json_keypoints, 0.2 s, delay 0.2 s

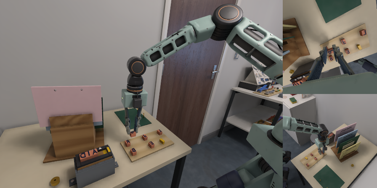R 571 -94 82, 1 -1 -100, -88 -48 0, 23. Base. Camera 480 392 433, 12 -93 -35, -99 -15 7
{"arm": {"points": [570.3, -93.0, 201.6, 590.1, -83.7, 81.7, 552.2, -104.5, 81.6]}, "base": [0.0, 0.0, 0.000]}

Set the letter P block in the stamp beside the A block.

{"arm": {"points": [578.2, -7.8, 244.0, 592.3, -14.8, 124.6, 572.3, -13.4, 123.8]}, "base": [0.0, -0.1, 0.000]}
